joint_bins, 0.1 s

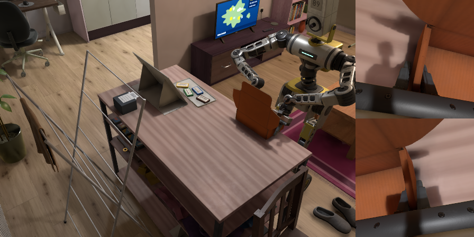R joints 58 39 -83 111 35 -79 76, 461 -129 885, 47 -1 -88, -1 -100 0, 9. L joints 89 29 -121 110 45 -63 100, 459 107 884, 48 1 -88, 0 -100 -1, 20. Torso joints 472. Base. Camera 1688 813 2058, -47 -62 -63, -79 61 -1

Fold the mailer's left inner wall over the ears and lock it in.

128 128 128 128 128 128 128 15 130 127 130 129 133 126 126 19 128 128 128 128
